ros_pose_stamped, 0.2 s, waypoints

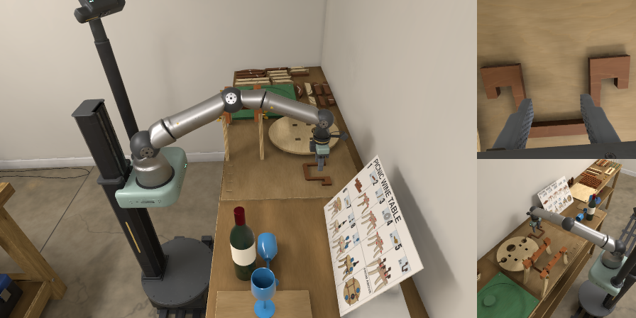R 736 71 57, 0 0 -100, 1 -100 0, 50. Base. Camera 501 -976 929, -8 78 -62, 100 4 -8
pose: {position: {x: 0.7363, y: 0.0708, z: 0.0572}, orientation: {x: -1.000, y: -0.007, z: -0.001, w: 0.002}}
gripper: {position: 0.0501}
base: {forward: 0.0000, left: 0.0000, turn_left: 0.000}

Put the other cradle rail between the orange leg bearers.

pose: {position: {x: 0.7360, y: 0.0708, z: 0.0344}, orientation: {x: -1.000, y: -0.007, z: -0.001, w: 0.002}}
gripper: {position: 0.0531}
base: {forward: 0.0000, left: 0.0001, turn_left: 0.000}
